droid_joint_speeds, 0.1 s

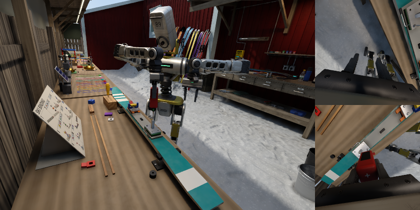R joints 106 4 -95 72 -73 91 142, 463 39 275, -1 1 -100, -96 -28 0, 42. L joints 106 64 -96 132 -79 92 -112, 322 222 234, 0 0 -100, 1 -100 0, 50. Torso joints 458. Base. Camera 1209 271 515, -90 -25 -36, -29 95 6

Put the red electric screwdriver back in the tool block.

[0.07, 0.09, 0.04, 0.05, 0.05, 0.07, -0.02, 0.71, 0.00, -0.01, 0.00, -0.01, 0.00, 0.00, 0.00, 0.54, 0.000, 0.000, 0.000, 0.00]
